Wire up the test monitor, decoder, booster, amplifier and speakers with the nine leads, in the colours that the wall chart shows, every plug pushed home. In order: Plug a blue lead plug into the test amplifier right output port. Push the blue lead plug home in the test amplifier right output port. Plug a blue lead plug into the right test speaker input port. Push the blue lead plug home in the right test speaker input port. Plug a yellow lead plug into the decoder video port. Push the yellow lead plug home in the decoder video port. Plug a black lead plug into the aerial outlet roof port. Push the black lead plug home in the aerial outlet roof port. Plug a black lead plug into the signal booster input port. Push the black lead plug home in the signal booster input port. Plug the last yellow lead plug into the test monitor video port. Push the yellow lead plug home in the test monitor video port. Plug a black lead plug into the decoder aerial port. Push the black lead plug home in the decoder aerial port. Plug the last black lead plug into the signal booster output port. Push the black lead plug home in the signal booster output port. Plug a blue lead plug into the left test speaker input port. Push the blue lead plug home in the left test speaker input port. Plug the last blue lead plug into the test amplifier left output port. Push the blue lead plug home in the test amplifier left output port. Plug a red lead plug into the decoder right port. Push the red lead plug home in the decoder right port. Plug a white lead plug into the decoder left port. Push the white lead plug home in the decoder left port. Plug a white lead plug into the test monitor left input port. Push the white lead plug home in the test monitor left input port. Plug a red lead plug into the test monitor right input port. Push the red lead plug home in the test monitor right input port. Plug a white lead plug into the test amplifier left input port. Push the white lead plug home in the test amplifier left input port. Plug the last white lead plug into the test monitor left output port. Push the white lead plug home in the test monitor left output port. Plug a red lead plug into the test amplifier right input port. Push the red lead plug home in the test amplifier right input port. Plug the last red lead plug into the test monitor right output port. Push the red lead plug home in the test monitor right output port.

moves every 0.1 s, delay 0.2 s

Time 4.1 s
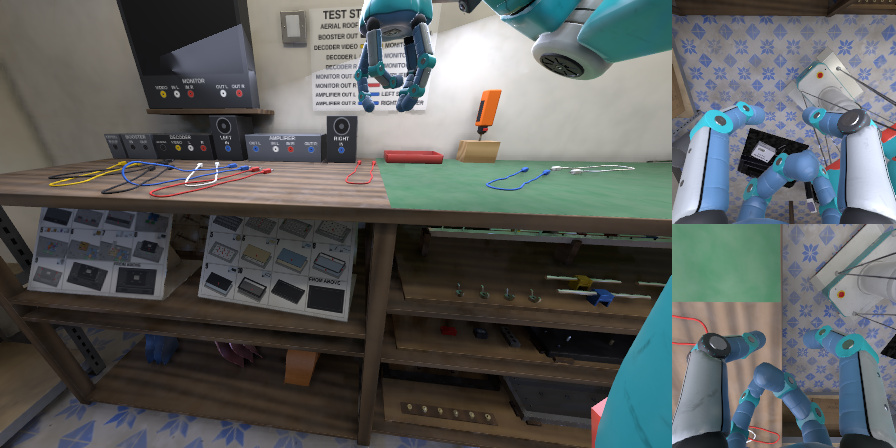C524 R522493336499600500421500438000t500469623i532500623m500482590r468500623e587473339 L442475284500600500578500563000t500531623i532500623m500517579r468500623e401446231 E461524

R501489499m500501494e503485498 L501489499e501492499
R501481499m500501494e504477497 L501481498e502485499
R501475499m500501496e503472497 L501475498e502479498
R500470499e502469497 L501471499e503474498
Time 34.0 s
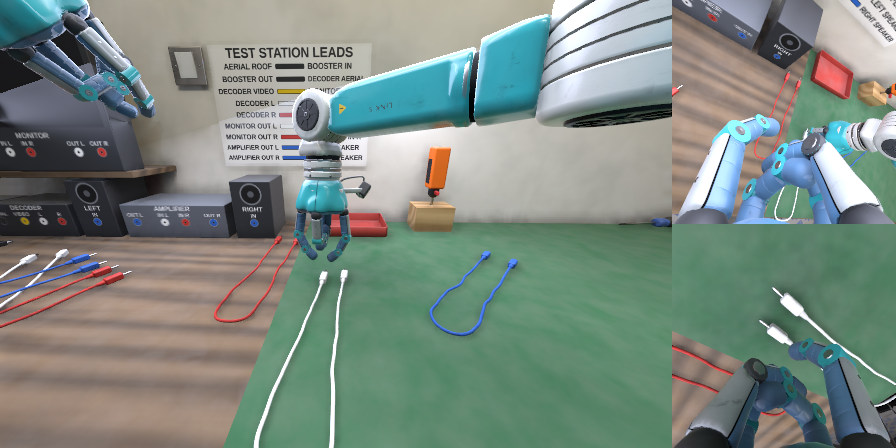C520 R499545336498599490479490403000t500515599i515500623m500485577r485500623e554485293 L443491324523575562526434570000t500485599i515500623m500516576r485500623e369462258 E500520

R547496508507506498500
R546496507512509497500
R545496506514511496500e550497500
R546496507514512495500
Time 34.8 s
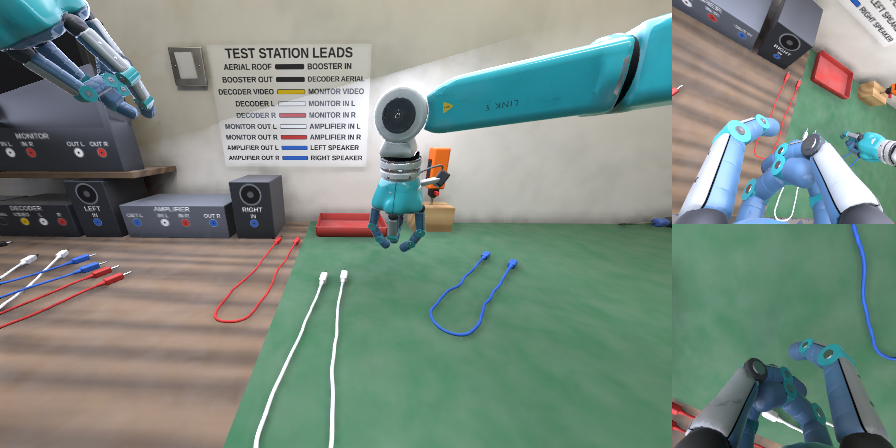C520 R536543343510597520457523413000t500515598i515500623m500485577r485500623e592481294 L443491324523575562526434570000t500485599i515500623m500515576r485500623e369462258 E500520

R545496508513512492500
R545497508512512491500
R545498508512511491500
R544501507512511491500
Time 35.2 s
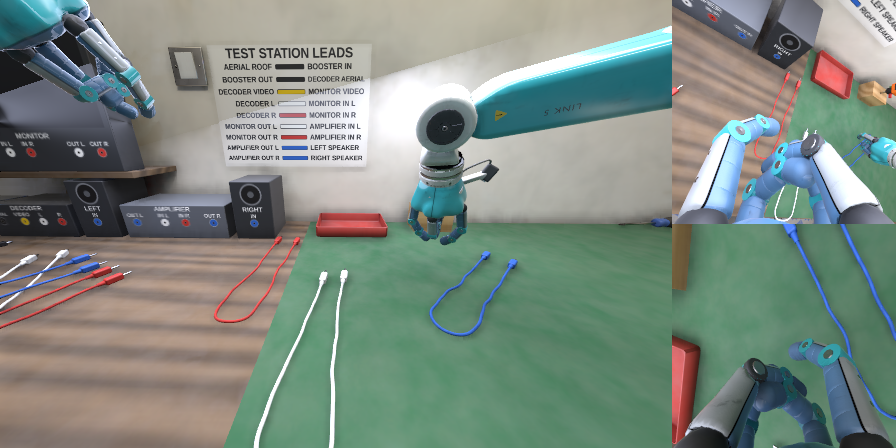C520 R556541347526590535447544428000t500515599i515500623m500485576r485500623e603479290 L443491324523575562526434570000t500485598i515500623m500515576r485500623e369462258 E500520

R541508507511511490500
R536515506509510491500
R528516505506506494500
R520514503503503497500
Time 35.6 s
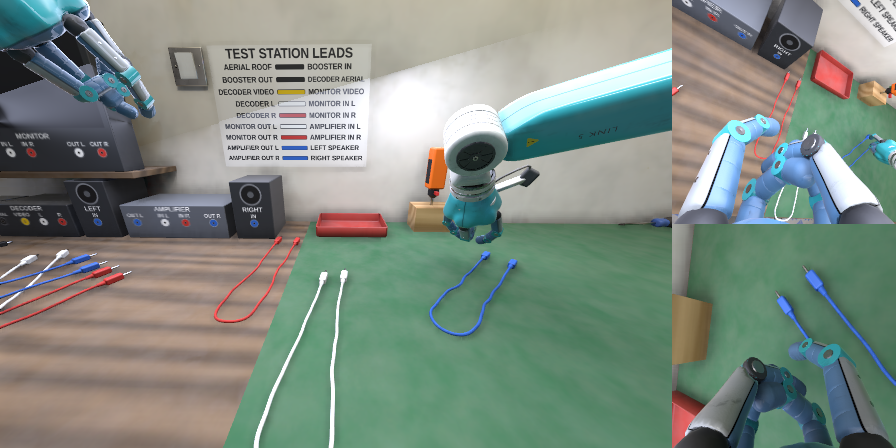C520 R574545351544579543444561445000t500515600i515500623m500485576r485500623e608481288 L443491324523575562526434570000t500485599i515500623m500515576r485500623e369462258 E500520

R510507501
R503502499
hold
hold
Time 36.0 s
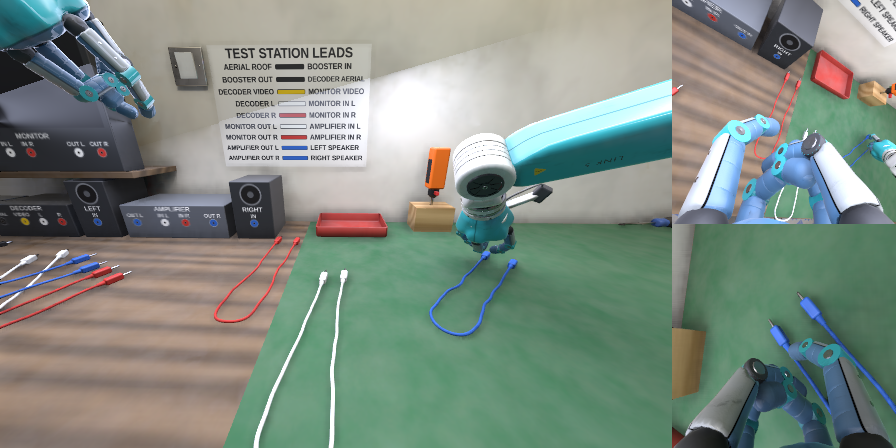C520 R580549352547577544444564448000t500515599i515500623m500485576r485500623e609483287 L443491324523575562526434570000t500485599i515500623m500515576r485500623e369462258 E500520

R507504507500501500500
R514509514
R514511513500501500500
R509510507
R504509502
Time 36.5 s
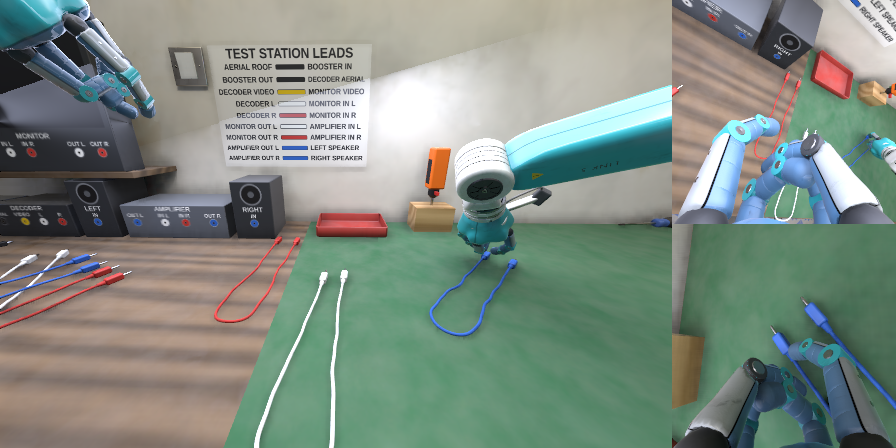C520 R584552356548577543443564449000t500515600i515500623m500485576r485500623e609485287 L443491324523575562526434570000t500485598i515500623m500515576r485500623e369462258 E500520

R500507500
hold
hold
hold
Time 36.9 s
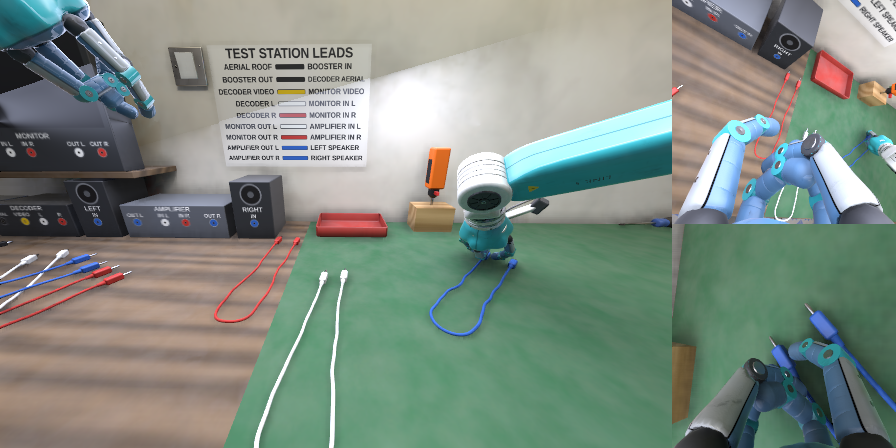C520 R585556357548577543443564449000t500515598i515500623m500485576r485500623e608488287 L443491324523575562526434570000t500485599i515500623m500516576r485500623e369462258 E500520

Ri485500494r515500493
Ri483500492r516500492
Ri484500491r515500492
Ri482500489r517500490
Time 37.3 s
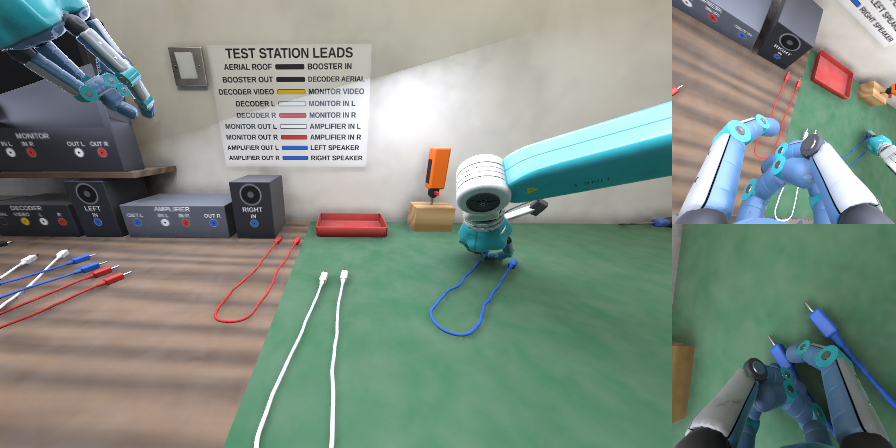C520 R585556357548577543443564449000t500515599i511500622m500485576r490500621e608488287 L443491324523575562526434570000t500485598i515500623m500515576r485500623e369462258 E500520

Rr517500489
hold
Ri483500489
hold
hold
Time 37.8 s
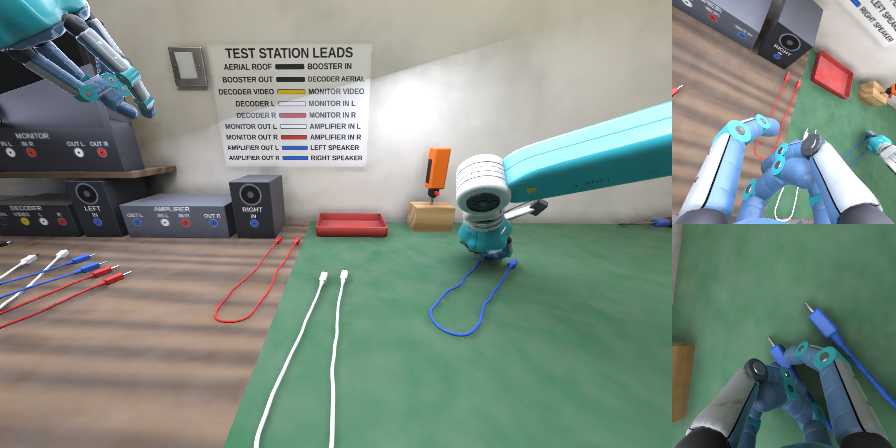C520 R585556357548577543443564449000t500515598i510500622m500485577r490500621e608488287 L443491324523575562526434570000t500485599i515500623m500516576r485500623e369462258 E500520

R501484499
R501469499e506480500
R500456500501497499500
R500450499501495498500
R501446499502493498500
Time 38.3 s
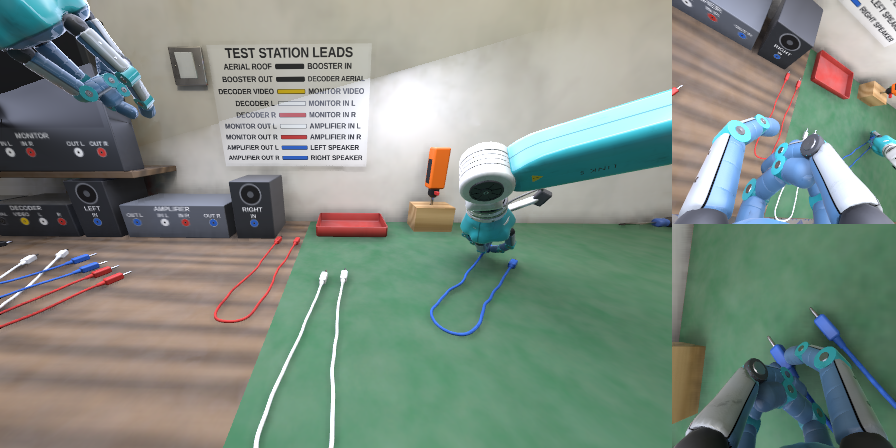C520 R585547357548576543443564449000t500515599i510500622m500485576r490500621e610480287 L443491324523575562526434570000t500485598i515500623m500515576r485500623e369462258 E500520

R502446498502492498500
R503445498502491498500
R504445497502492498500
R504446496503492498500e513470486
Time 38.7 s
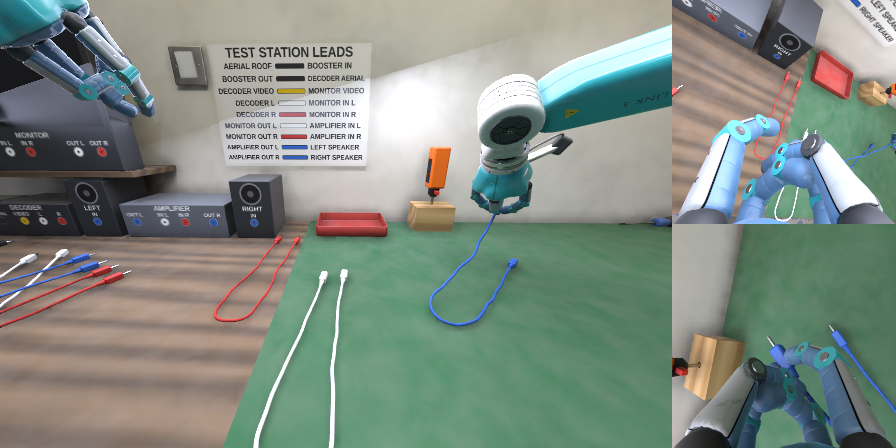C520 R586525357545574551451568445000t500515599i510500622m500485576r490500621e617468283 L443490324523575562526434570000t500485599i515500623m500515576r485500623e369462258 E500520

R504447496503491498500
R505446496502491498500
R505446496502492499500
R505446497503492499500
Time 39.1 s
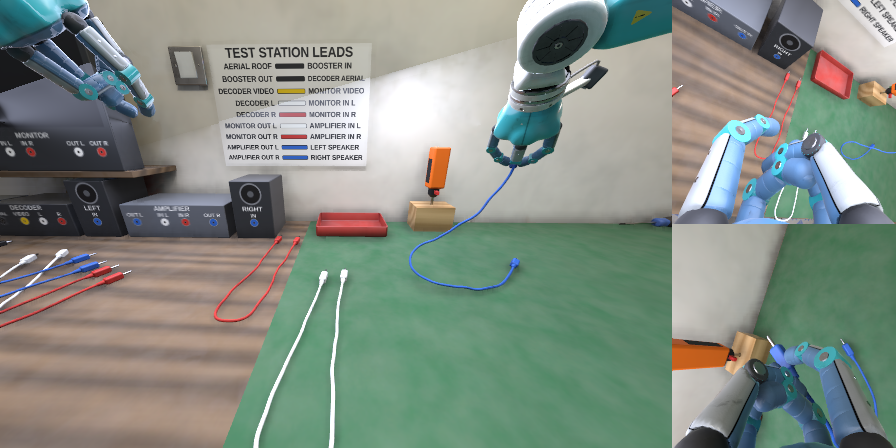C520 R587502356540570559461571442000t500515598i510500622m500485577r490500621e622456277 L443491324523575562526434570000t500485598i515500623m500515576r485500623e369462258 E500520

R505446497503492498500
R505446496503492498500
R505446496503492499500
R505446497503491499500e504481486
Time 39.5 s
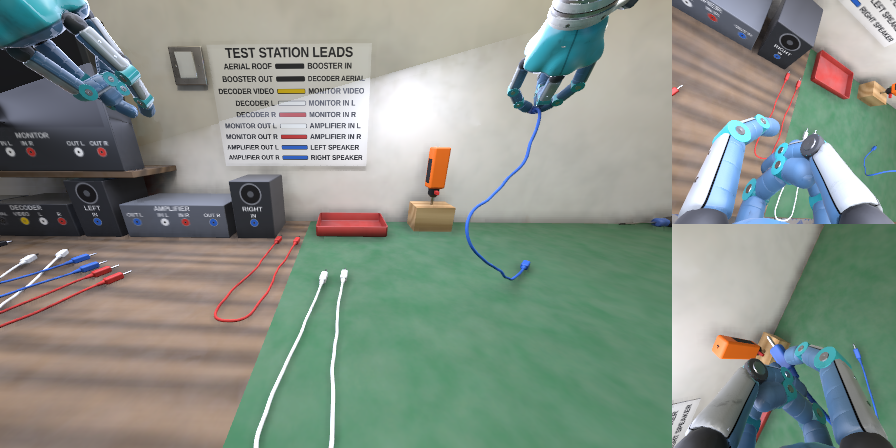C520 R589479354534567566470574440000t500515599i510500622m500485576r490500621e626448270 L443491324523575562526434570000t500485598i515500623m500515576r485500623e369462258 E500520

R505446497503491499500
R504446496503492499500
R505446496503492499500
R505446497503492499500
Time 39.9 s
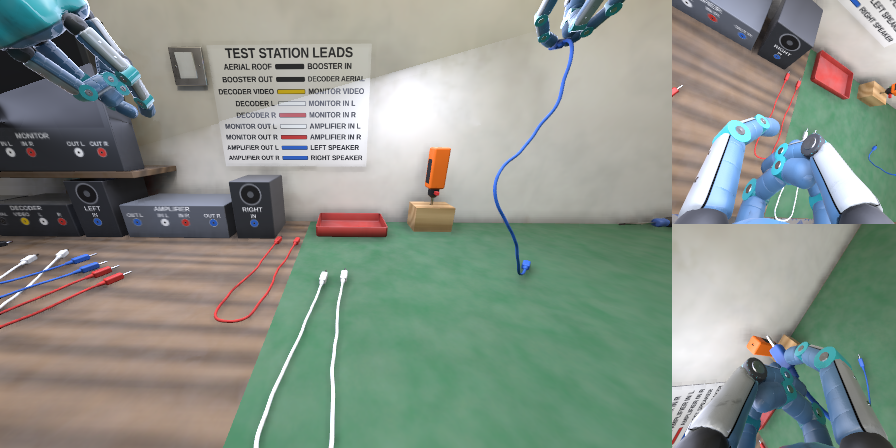C520 R591457353525564573479577440000t500515599i510500622m500485576r490500621e627441265 L443491324523575562526434570000t500485599i515500623m500516576r485500623e369462258 E500520

R505445496503492499500
R505445496503492499500
R505446496503491499500
R504448496503492500500
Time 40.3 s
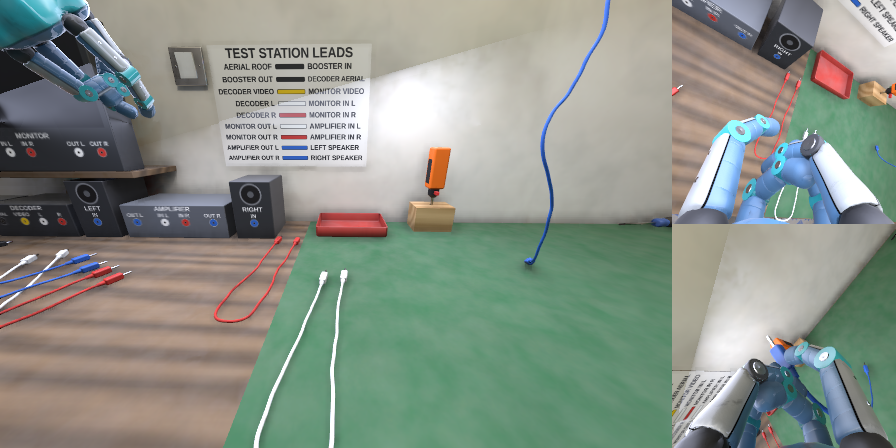C520 R593434352517560578487580441000t500515598i510500622m500485576r490500621e626436262 L443491324523575562526434570000t500485598i515500623m500515576r485500623e369462258 E500520

R503451495503493500500e489483497
R500462492503494500500
R497473489502495500500
R495482486502496500500
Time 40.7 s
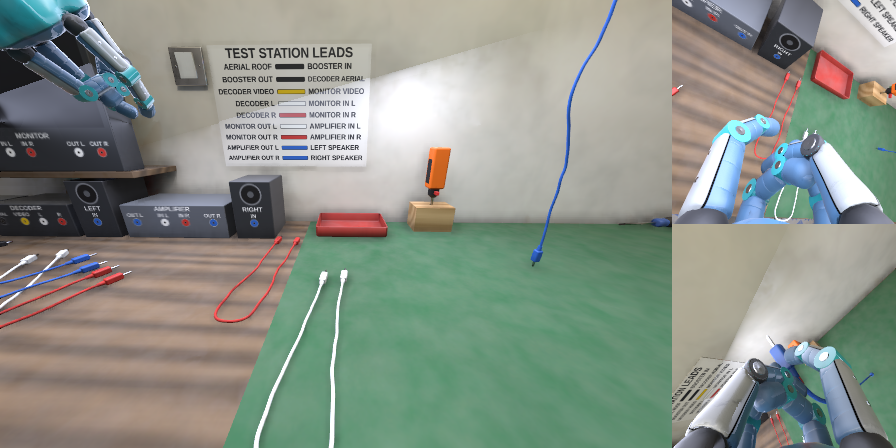C520 R594413350508557582494582443000t500515599i510500622m500485576r490500621e621429261 L443491324523575562526434570000t500485599i515500623m500515576r485500623e369462258 E500520

R493486484502497500500
R491490481501497500500
R490492480501497500500
R490494480501497500500
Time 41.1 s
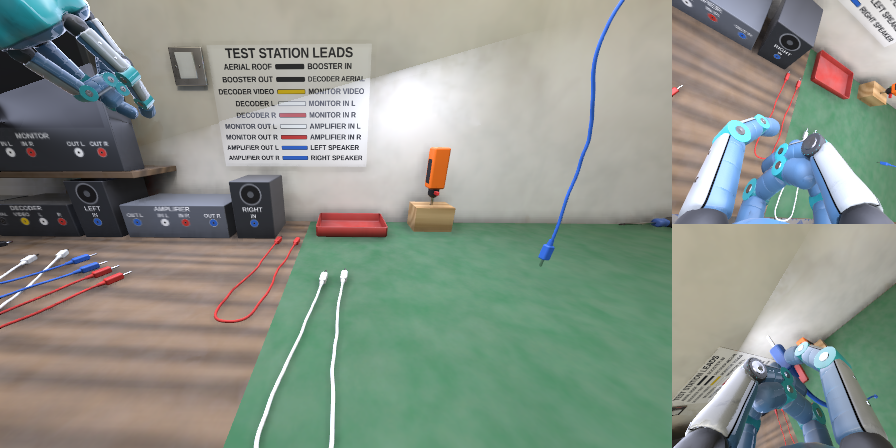C520 R592406344503555583498584445000t500515599i510500622m500485576r490500621e622427259 L443491324523575562526434570000t500485598i515500623m500516576r485500623e369462258 E500520

R490495480
R489495480
R488494480
R489495479
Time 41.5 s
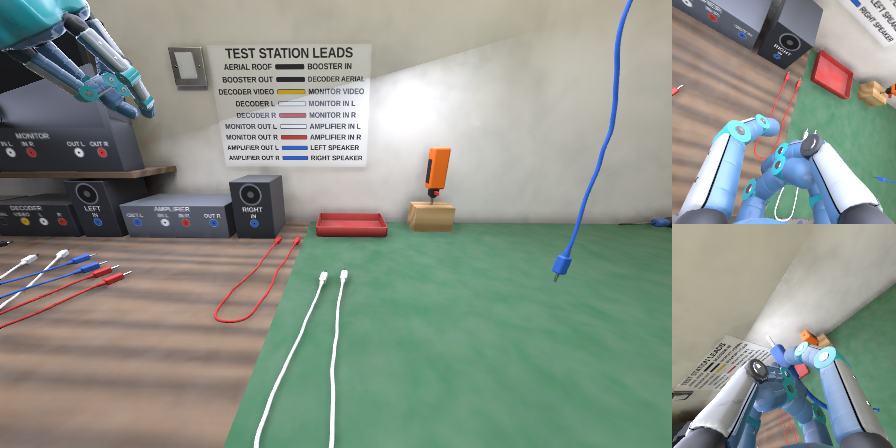C520 R587404336500554584500584446000t500515598i510500622m500485576r490500621e624427256 L443491324523575562526434570000t500485598i515500623m500515576r485500623e369462258 E500520

R489495479
R489495480
R489495481
R494497488
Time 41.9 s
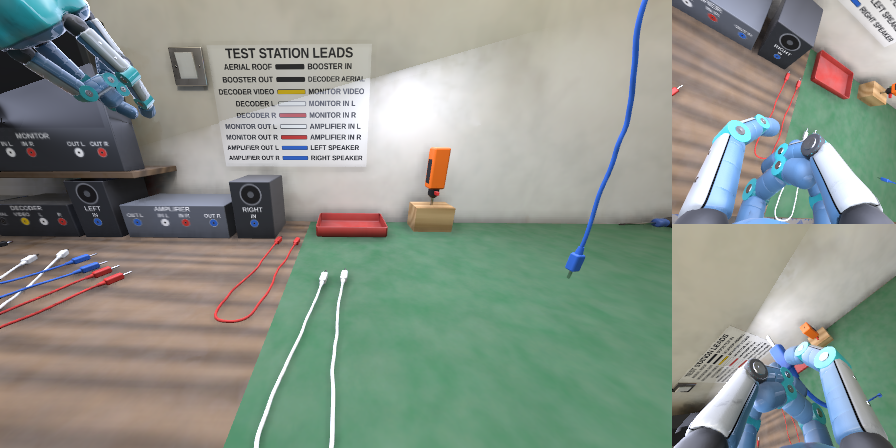C520 R582402327500554584500584446000t500515599i510500622m500485576r490500621e624425254 L443491324523575562526434570000t500485599i515500623m500516575r485500623e369462258 E500520

hold
hold
hold
R499498499
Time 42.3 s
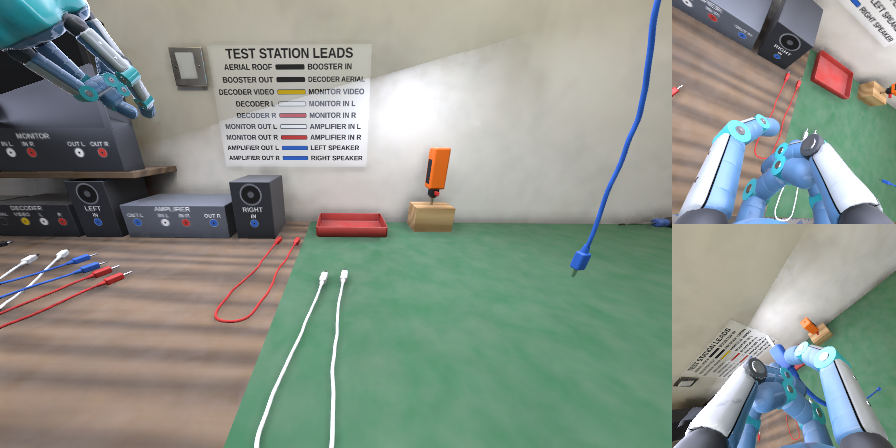C520 R580402323500554584500584446000t500515599i510500622m500485576r490500621e624424253 L443491324523575562526434570000t500485598i515500623m500515576r485500623e369462258 E500520

hold
hold
hold
hold
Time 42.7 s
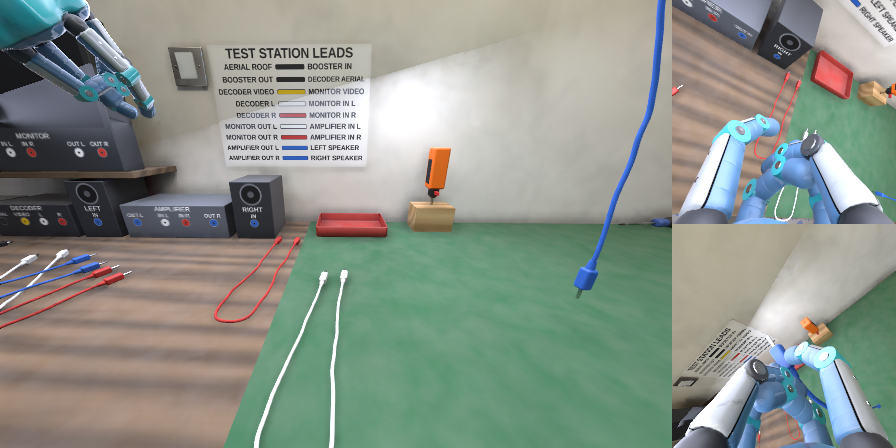C520 R580401323500554584500584446000t500515598i510500622m500485576r490500621e624424253 L443491324523575562526434570000t500485598i515500623m500515576r485500623e369462258 E500520

hold
hold
hold
B500500499
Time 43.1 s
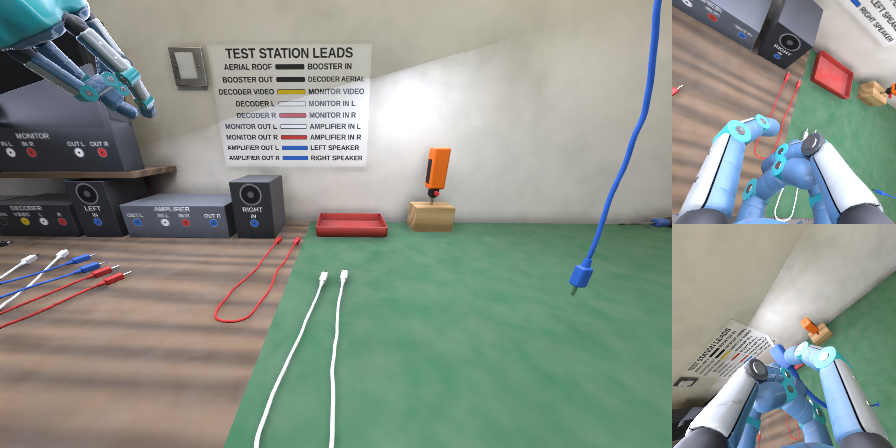C520 R580401323500554584500584446000t500515599i510500622m500485576r490500621e623424253 L443491324523575562526434570000t500485598i515500623m500516575r485500623e369462258 E500520

B499500496
B497500490
B495500483
B493500477
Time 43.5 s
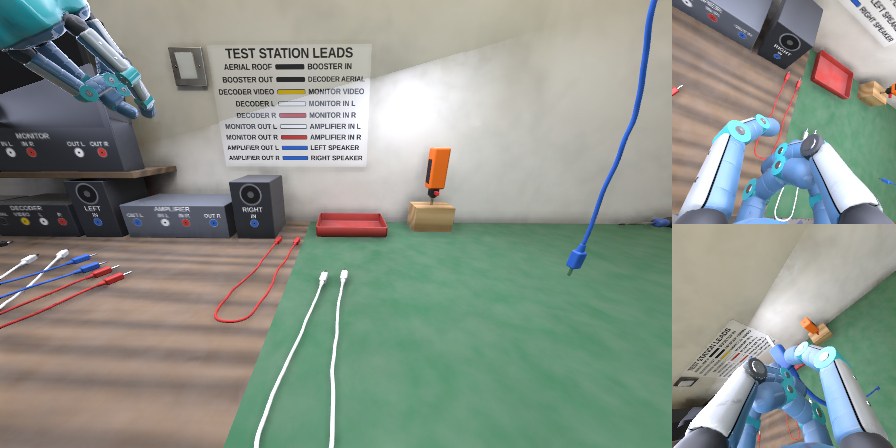C520 R580401324500554584500584446000t500515599i510500622m500485576r490500621e624424252 L443491324523575562526434570000t500485598i515500623m500515576r485500623e369462258 E500520

R501498497 L501498498 B491499472
B490498466
B489497460
B487497454
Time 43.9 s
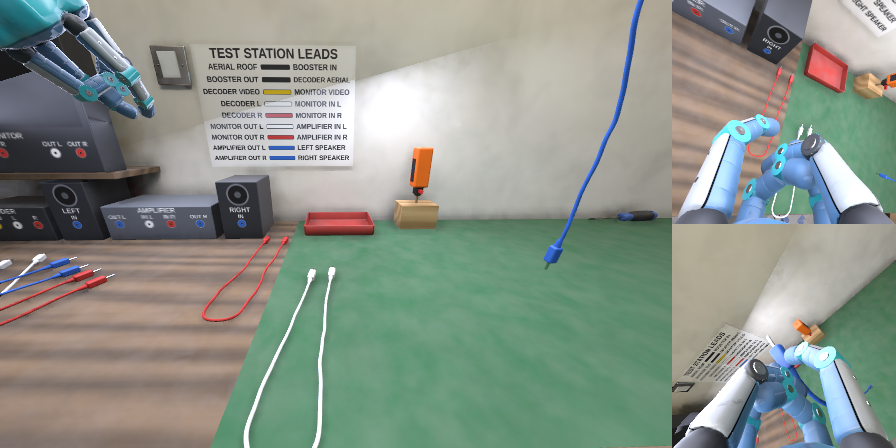C520 R580401323500554584500584446000t500515598i510500622m500485576r490500621e624424251 L444491324523575562526434570000t500485599i515500623m500516575r485500623e369462259 E500520

R500499499 L500499500 B485496447
B483495439
L501499500 B482494430
R501499499 L501499500 B481493421
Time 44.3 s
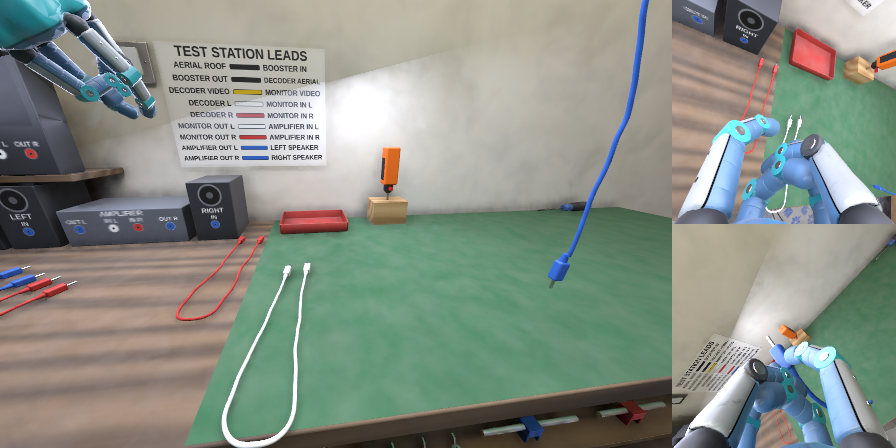C519 R580401323500554584500584446000t500515599i510500622m500485576r490500621e624425250 L444491325523575562526434570000t500485598i515500623m500515576r485500623e369463259 E500520

B480492415
B479491407
B478490401
R501498499 L501499500 B478489397
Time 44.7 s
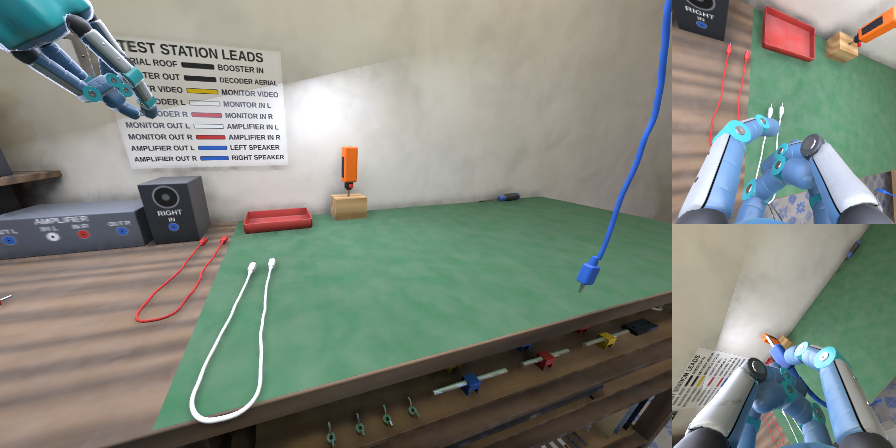C519 R581402323500554584500584446000t500515599i510500622m500485576r490500621e625425249 L444491325523575562526434570000t500485598i515500623m500516575r485500623e370463261 E500520

B478487394
B478486390
L500499500500501500500 B478485388
B477483386
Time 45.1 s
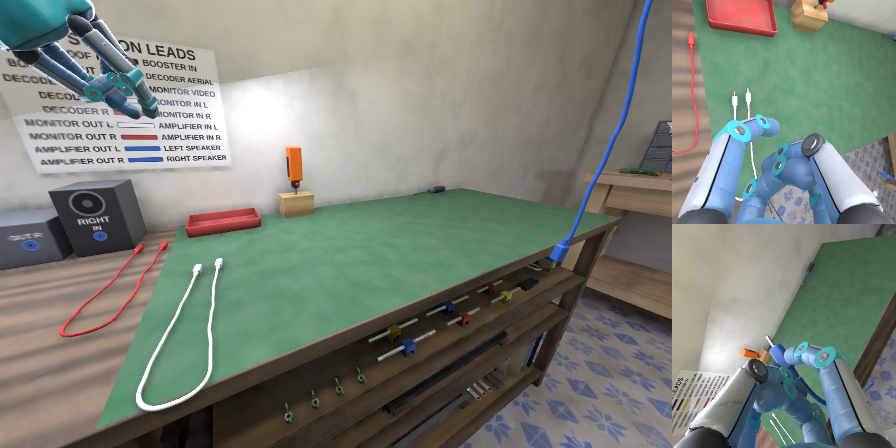C519 R581401323500554584500584446000t500515598i510500622m500485576r490500621e625425248 L444491325523575562526434570000t500485598i515500623m500516575r485500623e370463262 E500520

B476482385
B476480385
B476478384
B475477383
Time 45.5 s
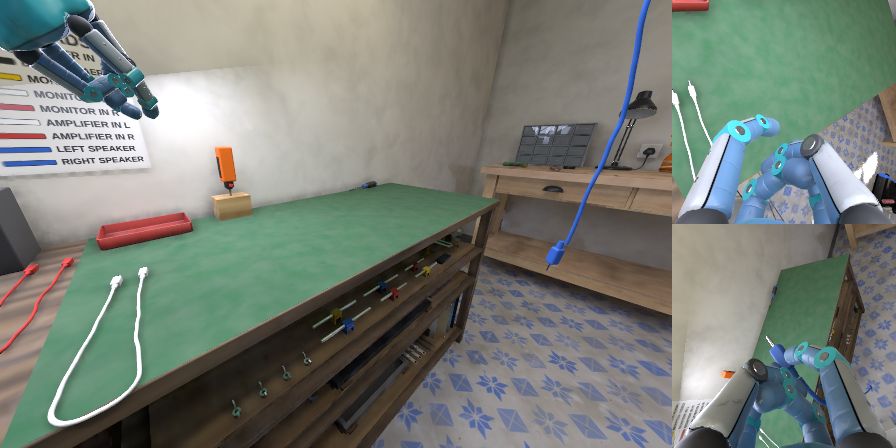C519 R581401323500554584500584446000t500515599i510500622m500485576r490500621e625425248 L444491325523575562527434570000t500485598i515500623m500515575r485500623e370463262 E500520

B474475383
B474473384
R500499499 B474471386
B474469386
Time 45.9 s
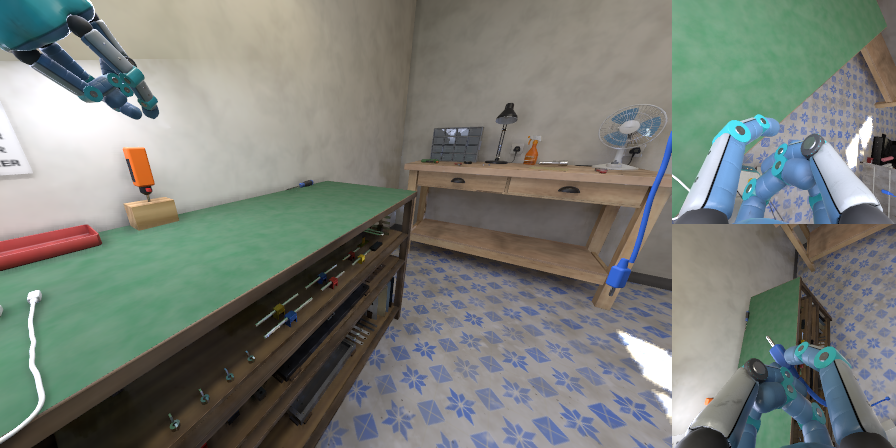C519 R581401323500554584500584446000t500515598i510500622m500485576r490500621e625425248 L444491325523575562527434570000t500485599i515500623m500516575r485500623e370463262 E500520

L501499500 B474468386
B474466389
B474463392
B475461395
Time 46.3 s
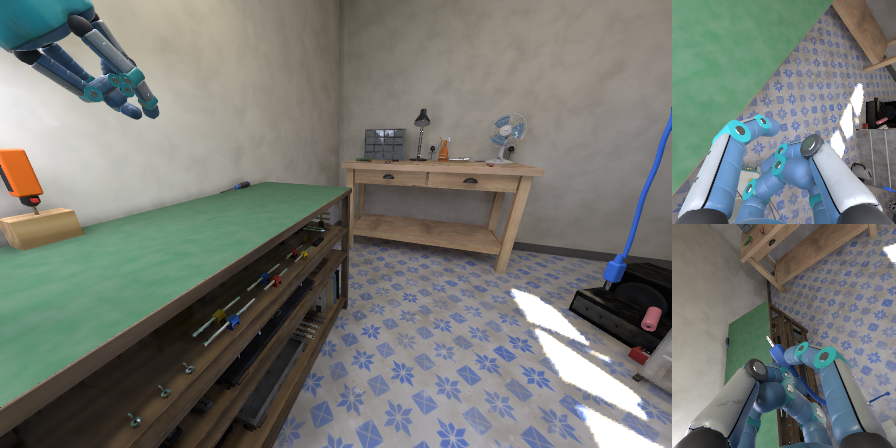C519 R581401323500554584500584446000t500515598i510500622m500485576r490500621e625425248 L445491325523575562527434570000t500485598i515500623m500515575r485500623e370463262 E500520

B476460398
B476458400
B477456404
B478454409
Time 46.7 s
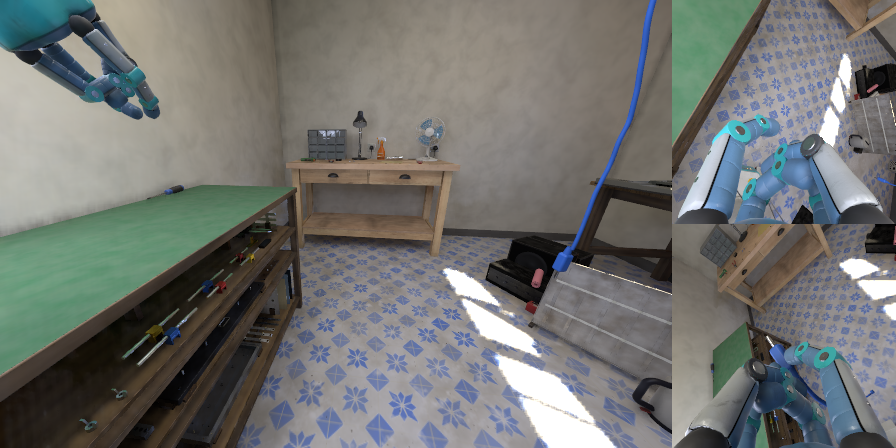C519 R581401323500554584500584446000t500515599i510500622m500485576r490500621e625425249 L445491325523575562527434570000t500485598i515500623m500516575r485500623e370463262 E500520

L499499500 B479453412
B480451417
B482449422
B485448427
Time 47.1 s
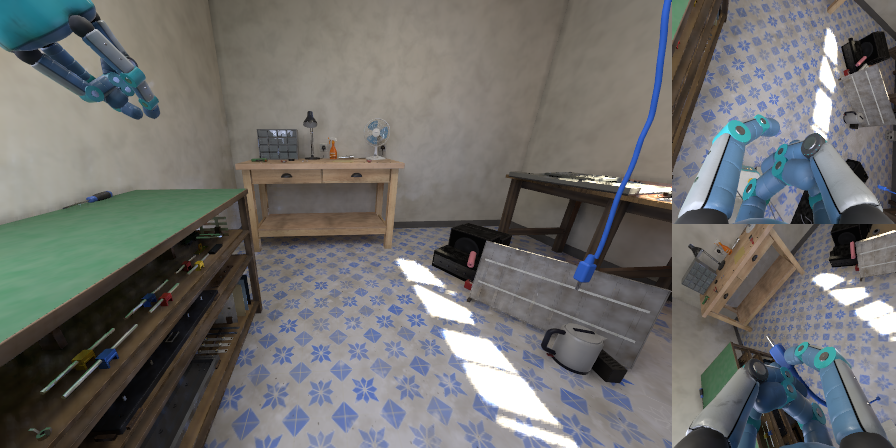C520 R581402323500554584500584446000t500515598i510500622m500485576r490500621e625425250 L444491325523575562527434570000t500485598i515500623m500516575r485500623e370463261 E500520

R500499501 B488447432
L499499499500499500500 B491446437
B495445442
B498444447
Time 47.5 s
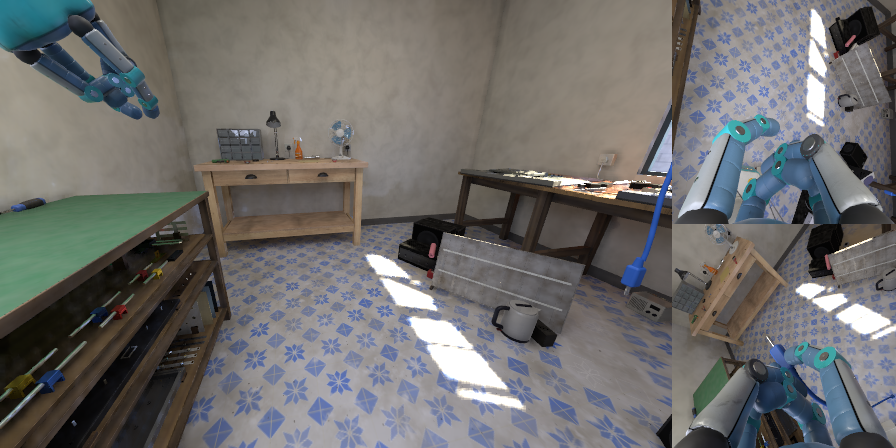C519 R581401323500554584500584446000t500515598i510500622m500485576r490500621e624425251 L444491325523575562527434570000t500485598i515500623m500515575r485500623e369463260 E500520

R500499501 B500444455
B502443470
L499499499 B504441486
R498498499 B502440502
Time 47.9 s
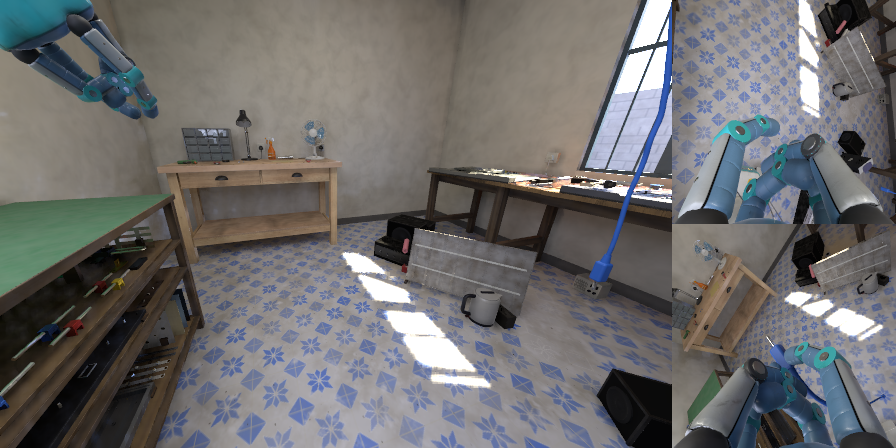C520 R581401323500554584500584446000t500515599i510500622m500485575r490500621e624425252 L444491325522575562526434570000t500485599i515500623m500516575r485500623e369463260 E500520

R499499500 L499499500 B496439521
B484441516
R500496494 L500497495 B474444509
R503497493501500500500 B465445518
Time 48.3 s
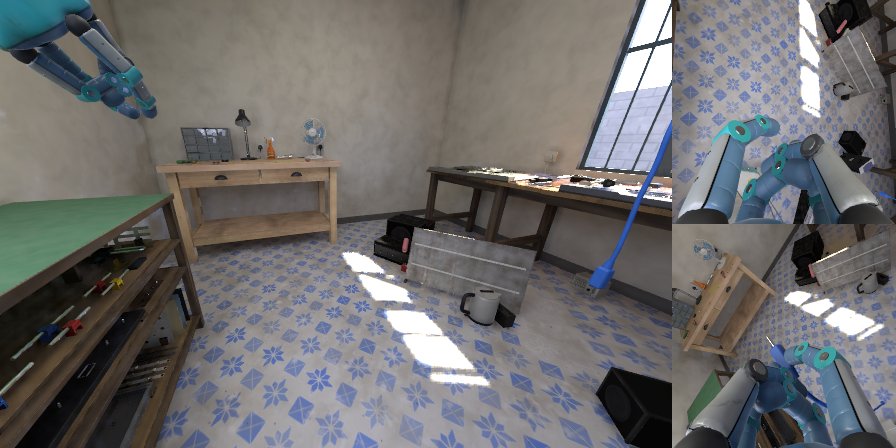C520 R580402324500555584500584445000t500515598i510500622m500485576r490500621e624424252 L444491325523575562526434571000t500485598i515500623m500515575r485500623e369462254 E500520

R500498497 B458447527
L498499499 B451449536
R499499500 B444450545
R500498498 L500498498 B439453550
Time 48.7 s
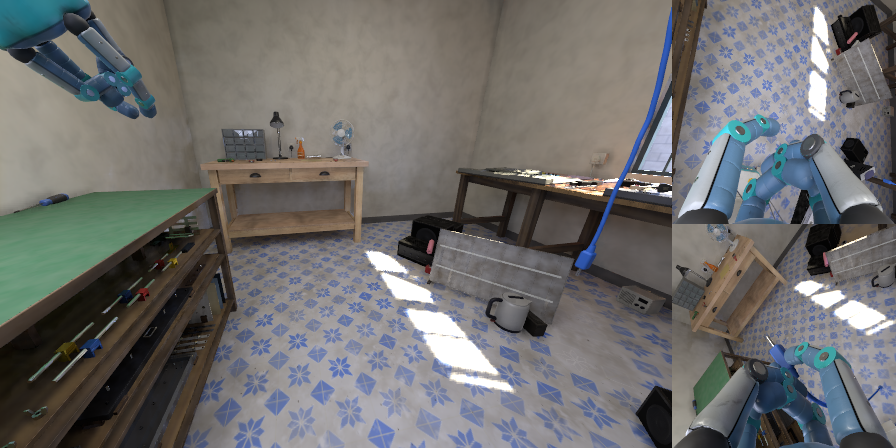C520 R580401323500554584500584446000t500515599i510500622m500485576r490500621e623425253 L444491324523575562526434570000t500485598i515500623m500516575r485500623e368462251 E500520

B436457551
B434460555
L500499500 B433462560
B434465560
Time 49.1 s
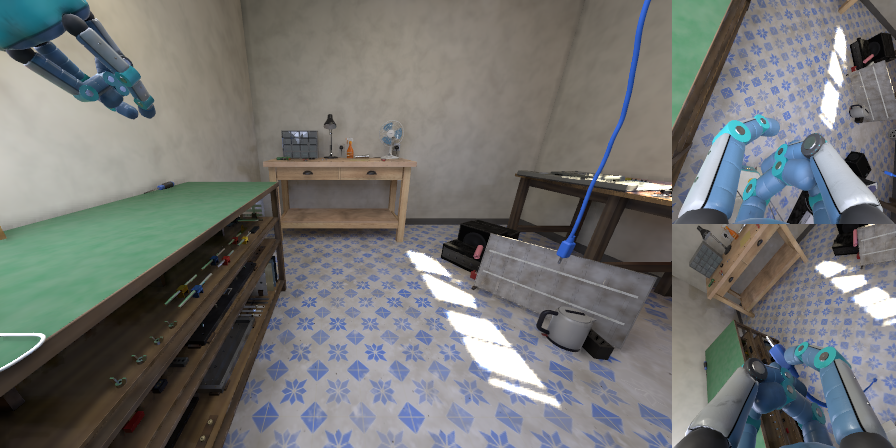C519 R580401324500554584500584446000t500515598i510500622m500485576r490500621e623424253 L444491324523575562526434570000t500485598i515500623m500516575r485500623e368463250 E500520

B436469555
B439472552
R500500501 B443474549
B448476543
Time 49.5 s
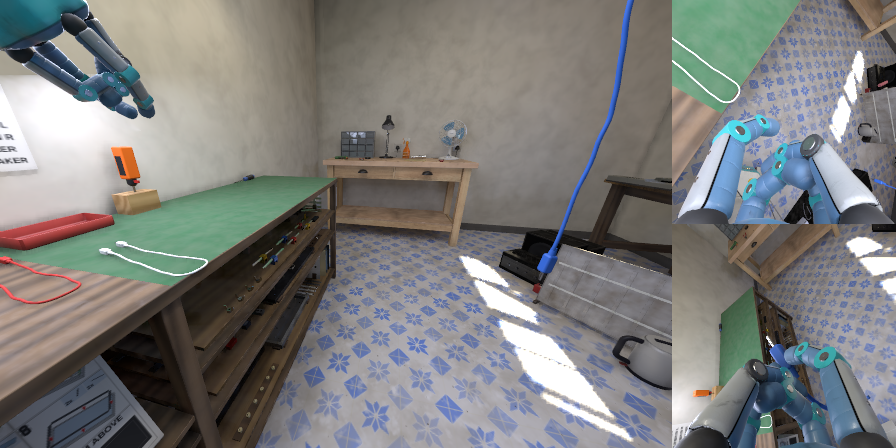C519 R580401324500554584500584446000t500515598i510500622m500485576r490500621e623425253 L443491324523575562526434570000t500485598i515500623m500516575r485500623e368463251 E500520

B453479533
B460481524
B469483514
B477484502
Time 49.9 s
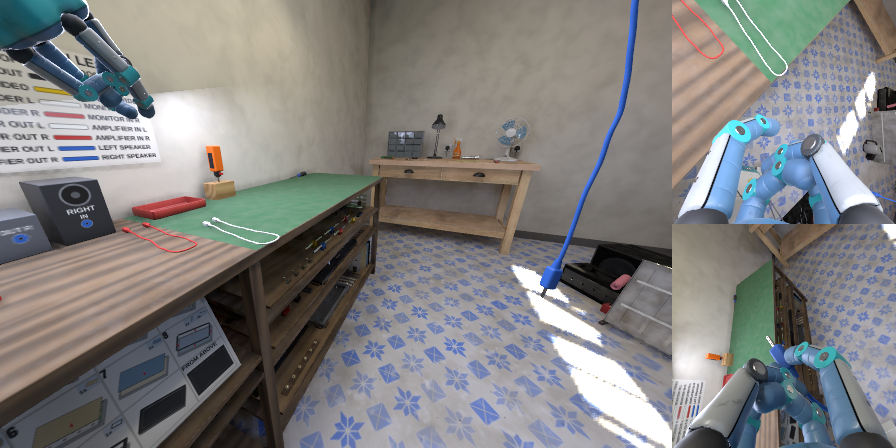C519 R580401323500554584500584446000t500515599i510500622m500485575r490500621e623425254 L443491324523575562526434570000t500485599i515500623m500516575r485500623e368463255 E500520

B487484491
B495485489
B502485505
L499499501 B508485527
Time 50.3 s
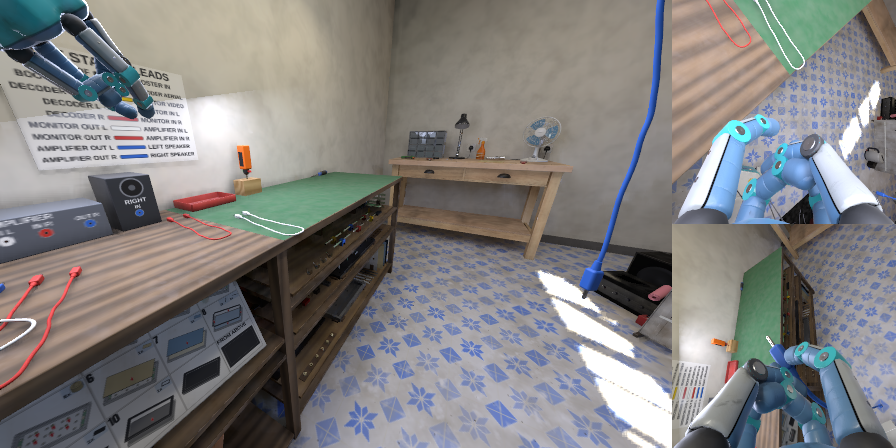C519 R580401323500554584500584446000t500515598i510500622m500485576r490500621e624425253 L443491324523575562526434570000t500485597i515500623m500515575r485500623e369463259 E500520

B513485551
B517486574
R498499501 L499500499 B520488588
R498499502 L498500500 B523490598
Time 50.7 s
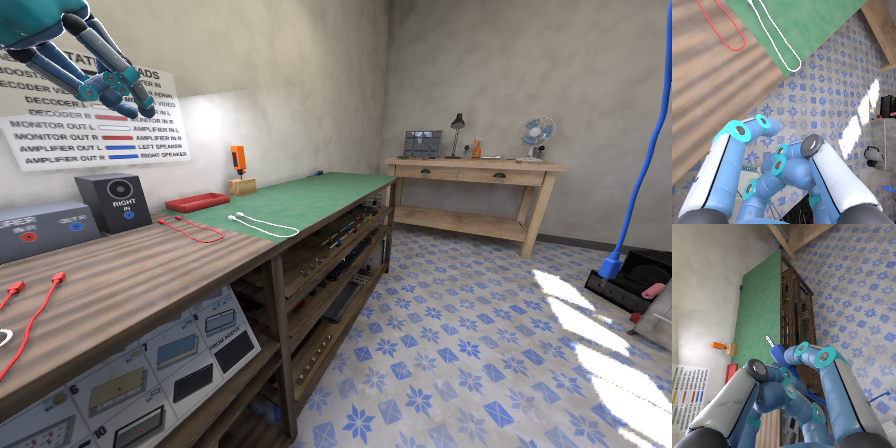C519 R580401323500554584500584446000t500515598i510500622m500485576r490500621e623425257 L443491324522575562526434570000t500485598i515500623m500516575r485500623e368462257 E500520

B526493604
L499498499500499500500 B527496606
R499499500500499500500 B528499606
L499499499 B528502601
